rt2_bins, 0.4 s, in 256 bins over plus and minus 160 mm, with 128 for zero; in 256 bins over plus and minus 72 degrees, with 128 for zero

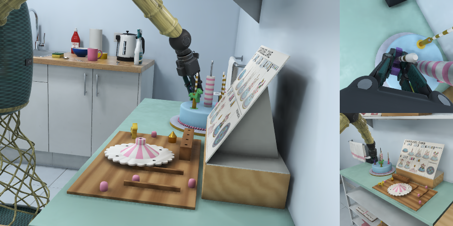R 897 38 976, 34 30 -89, 67 -75 1, 16. Base. Camera 852 -1409 1244, -4 97 -25, 100 6 8

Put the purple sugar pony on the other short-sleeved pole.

0 128 128 116 128 128 128 255 128 128 128
